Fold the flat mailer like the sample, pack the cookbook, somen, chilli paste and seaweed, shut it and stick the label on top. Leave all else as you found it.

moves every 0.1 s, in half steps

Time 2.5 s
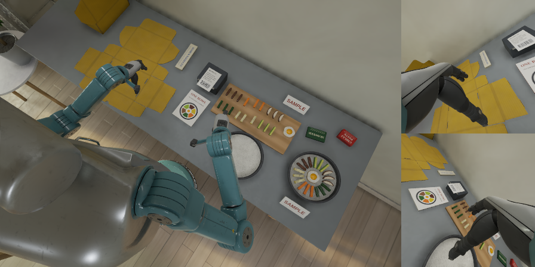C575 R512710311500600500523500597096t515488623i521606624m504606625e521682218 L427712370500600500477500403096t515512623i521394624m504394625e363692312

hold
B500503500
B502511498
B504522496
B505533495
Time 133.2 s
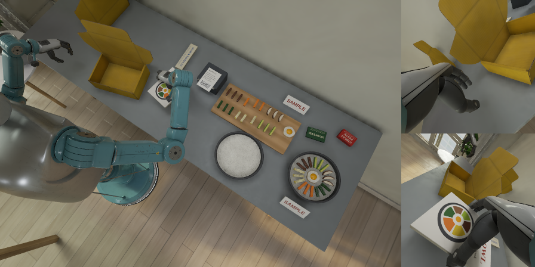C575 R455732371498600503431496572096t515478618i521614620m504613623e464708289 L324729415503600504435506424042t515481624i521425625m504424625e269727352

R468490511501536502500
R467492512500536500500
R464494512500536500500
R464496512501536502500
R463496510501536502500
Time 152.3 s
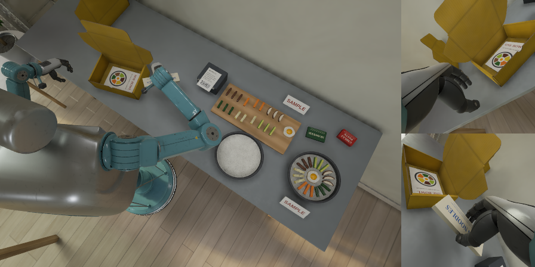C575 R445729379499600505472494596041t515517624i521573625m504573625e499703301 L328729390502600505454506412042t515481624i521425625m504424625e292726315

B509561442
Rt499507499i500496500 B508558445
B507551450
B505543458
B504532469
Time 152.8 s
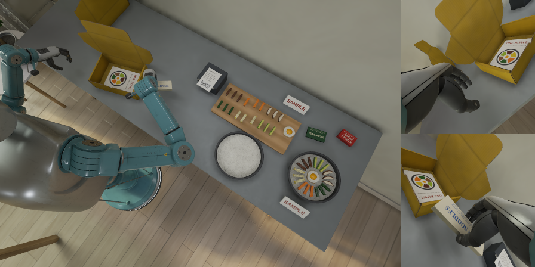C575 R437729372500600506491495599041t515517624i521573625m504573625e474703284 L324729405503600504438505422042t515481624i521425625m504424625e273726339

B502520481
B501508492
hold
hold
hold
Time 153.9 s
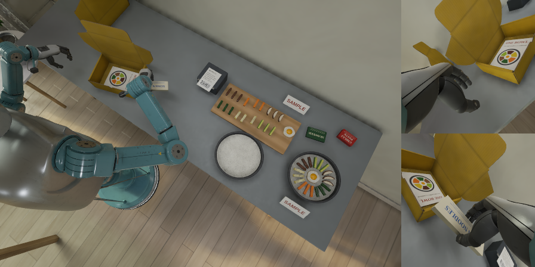C575 R431730374502600504497496600041t515517624i521573625m504573625e466706288 L324729407503600504436506423042t515481624i521425625m504424625e271726344

R409500552496518491500
R403498554496520488500
R403500554496520488500
R405502553497520490500
R405502553497520490500
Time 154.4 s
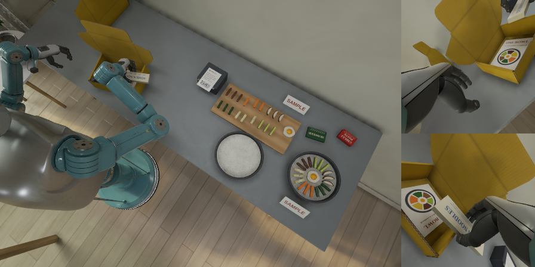C575 R407730388512599499514499599041t515517624i521573625m504573625e444713316 L324729407503600504436505423042t515481624i521425625m504424625e271726344

R405502553497520490500t501507500
R408506553496520491500
R422530546497516492500
R441558534498512494500
R466578518500506497500e464512499
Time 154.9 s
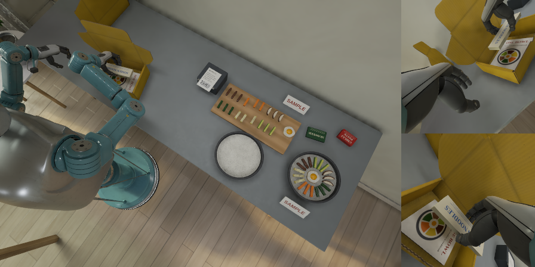C575 R385736400519598493530501595041t515517625i521573625m504573625e419710331 L324729407503600504436505423042t515481624i521425625m504424625e271726344

R488582507e489518486
R500574500e500520480
R503560498e500518483
R502548499e498514487
R500542500500500500500e497512490
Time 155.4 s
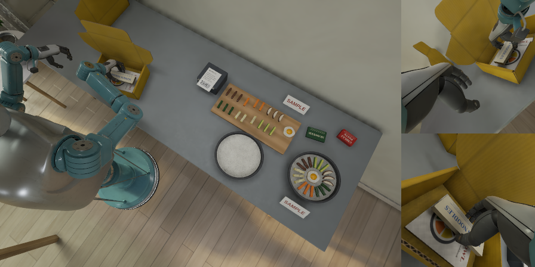C575 R384754400520598493531500595041t515517625i521573625m504573625e417714327 L324729407503600504436506423042t515481624i521425625m504424625e271726344

R500530500
R499520498
R500508500
hold
hold
hold
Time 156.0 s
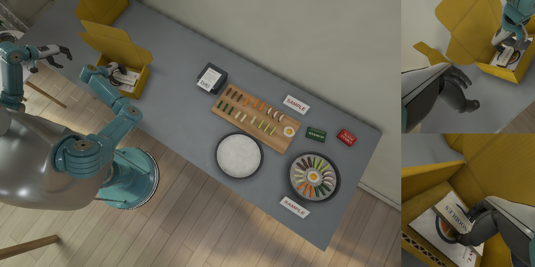C575 R384759400520598493531500595041t515517625i521573625m504573625e417716326 L324729407503600504436506423042t515481624i521425625m504424625e271726344

Rt500505499i500497499
Rt500502500i500499500m500499500
Rt500499500i500501500m500501500
Rt500499500i500502500m500502500
Rt500498500i500502500m500502500
Rt500497500i500502500m500502500
Rt500495500i500506500m500506500
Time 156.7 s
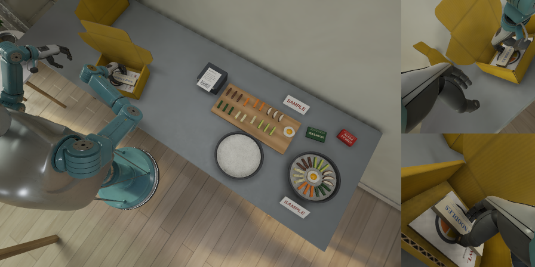C575 R384759400520598493531500595046t515514625i521575625m504575625e417716326 L324729407503600504436506423042t515481624i521425625m504424625e271726344

Ri500507500m500507500
Rt500498500
hold
hold
R500492500
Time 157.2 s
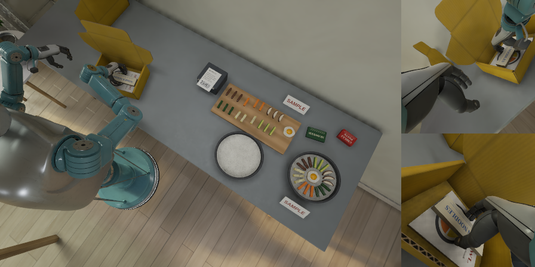C575 R384759400520598493531500595056t515511625i521582625m504582625e417716326 L324729407503600504436506423042t515481624i521425625m504424625e271726344

R500482500t500501500
R500460500
R500442500
R500422500
R502410499
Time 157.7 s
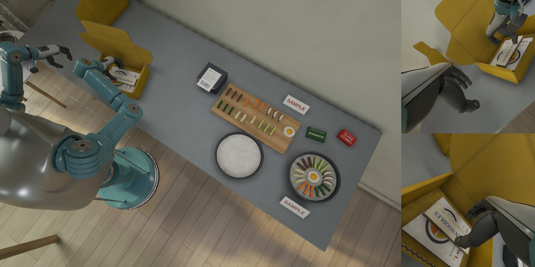C575 R384744400520598494531500595056t515511625i521582625m504582625e418713329 L324729407503600504436506423042t515481624i521425625m504424625e271726344

R506406495e513470525
R519414489501496502500e525474517
R547446475501490504500e556494488
R573476461503484508500e591504462
R586496451503482510500e613504444
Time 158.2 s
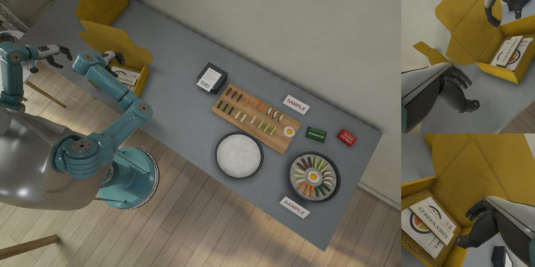C575 R395729394516599497523499597056t515511625i521582625m504582625e430709328 L324729407504600504436506423042t515481624i521425625m504424625e271726344

R589500449503482510500e609502432
R587500450503482510500e598502420
R586500451502482509500e589498412
R586500451502482509500e583492406
R587502450503482510500e572492399
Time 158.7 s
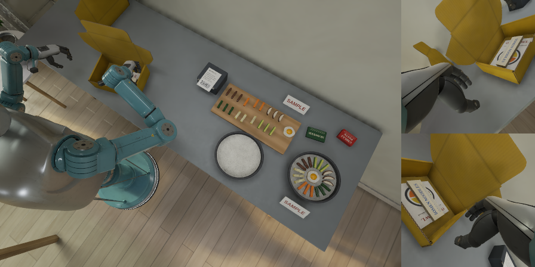C575 R418729382507600502506498600056t515511625i521582625m504582625e455709307 L324729407504600504436506423042t515481624i521425625m504424625e271726344

R587502450504482509500
R584500452504482509500
R570500460503484508500
R553500471502488506500
R531502485
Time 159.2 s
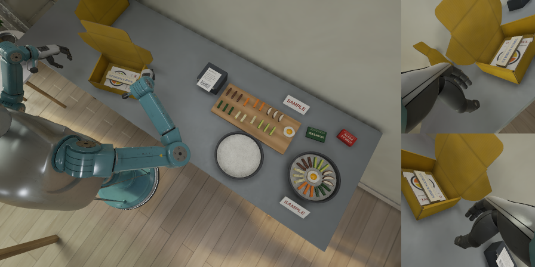C575 R435729372500600506493494600056t515511625i521582625m504582625e470702283 L324729407504600504436506423042t515481624i521425625m504424625e271727344

hold
hold
hold
B500498500
B499494501
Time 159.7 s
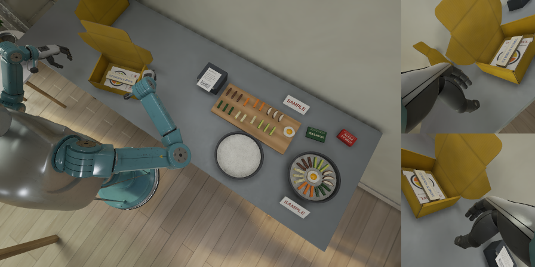C575 R436729371500600505493495600056t515511625i521582625m504582625e471701282 L324729407504600504436506423042t515481624i521425625m504424625e271727344

B498489501
B496483501
B495477502
B494472503
B493467503
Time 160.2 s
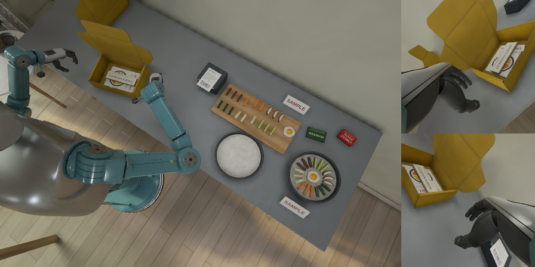C575 R446729366500600505492495600056t515511625i521582625m504582625e480701278 L334729401503600504437506423042t515481624i521425625m504424625e279727338

B492462503
B491457504
B490452504
B489448504
B489444505
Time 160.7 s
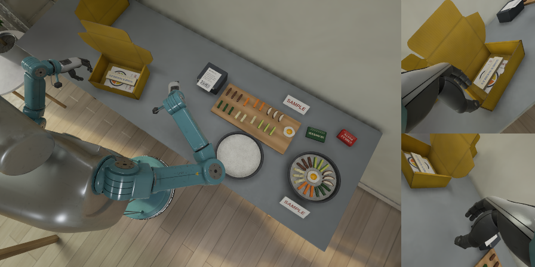C575 R468729355500600505490495599056t515511625i521582625m504582625e502701267 L355729388503600504438506422042t515481624i521425625m504424625e300727325

B488441505
B487438505
B487435506
B486433506
B486431506
